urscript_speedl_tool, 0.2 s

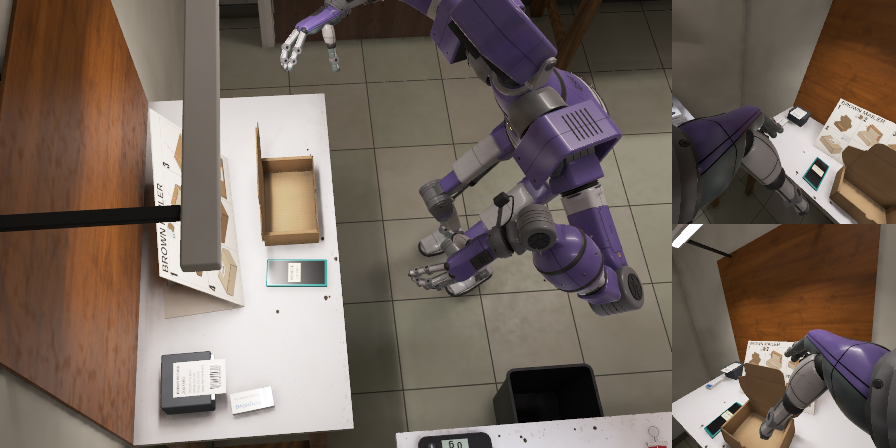R -18 1282 1012, -4 66 -75, -91 -33 -24, 96, tips 15 -12 123, 21 106 124, 4 106 125, -13 107 122. L 226 1301 561, -60 67 43, 54 -5 84, 96, tips 15 12 123, 21 -106 124, 4 -106 125, -13 -107 122. Base. Camera 1614, 2 90 43, 100 -3 0

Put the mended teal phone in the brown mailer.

speedl(in_tool([-0.002, 0.001, -0.001, 0.00, 0.00, 0.00]), a=5) # right
rq_move(0) # right
set_thumb([0.000, 0.000, 0.000]) # right
set_index([0.000, 0.000, 0.000]) # right
set_middle([0.000, 0.000, 0.000]) # right
set_ring([0.000, 0.000, 0.000]) # right
speedl(in_tool([0.000, 0.000, 0.000, 0.00, 0.00, 0.00]), a=5) # left
rq_move(0) # left
set_thumb([0.000, 0.000, 0.000]) # left
set_index([0.000, 0.000, 0.000]) # left
set_middle([0.000, 0.000, 0.000]) # left
set_ring([0.000, 0.000, 0.000]) # left
set_base([0.091, 0.151, -0.54])
